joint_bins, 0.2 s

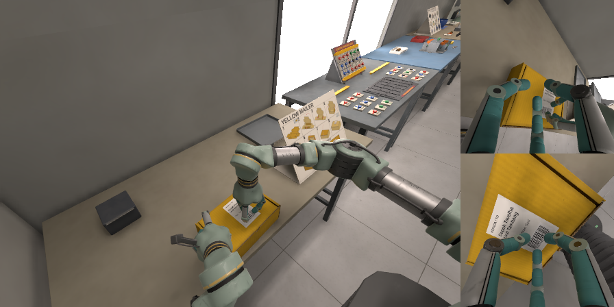R joints 92 13 -82 74 -132 121 15, 568 -40 105, 1 0 -100, -100 -8 -1, 27, tips 0 -22 147, 19 11 146, -18 11 147. L joints 56 30 -40 126 74 -114 -104, 576 110 169, 76 -29 -57, 53 -23 82, 28, tips 0 22 147, 19 -11 147, -19 -11 147. Torso joints 267. Base. Camera 268 243 703, 61 -47 -64, -65 -76 -6

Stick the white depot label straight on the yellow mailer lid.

125 128 128 130 127 125 130 48 128 128 128 128 128 128 128 128 128 128 128 128 128 128 128 128 50 128 128 128 128 128 128 128 128 128 128 128 128 128
